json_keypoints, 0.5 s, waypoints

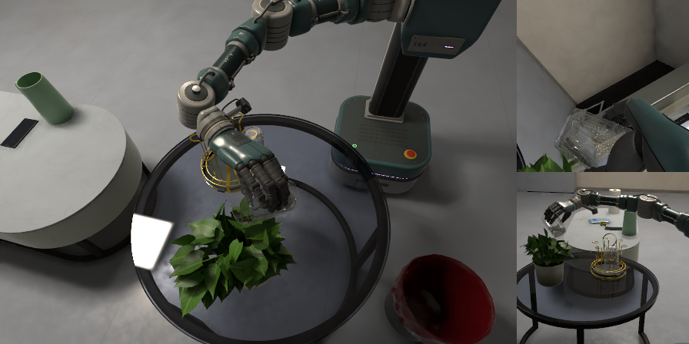R 727 -321 327, 57 37 -73, 20 80 57, 66, tips 15 4 124, 21 85 125, 4 86 125, -12 86 122, -28 90 108. Camera 971 -234 808, -51 -20 -83, -26 96 -7
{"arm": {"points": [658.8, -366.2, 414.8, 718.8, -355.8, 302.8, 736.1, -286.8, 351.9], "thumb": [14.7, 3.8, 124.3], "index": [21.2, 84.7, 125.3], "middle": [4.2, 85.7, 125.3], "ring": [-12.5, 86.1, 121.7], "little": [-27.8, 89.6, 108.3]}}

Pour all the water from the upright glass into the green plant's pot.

{"arm": {"points": [657.5, -366.0, 416.7, 719.0, -349.7, 308.8, 733.4, -292.4, 349.6], "thumb": [15.7, 48.7, 115.3], "index": [20.9, 62.7, 122.3], "middle": [4.6, 73.0, 123.3], "ring": [-11.7, 79.2, 121.1], "little": [-28.6, 88.1, 108.6]}}
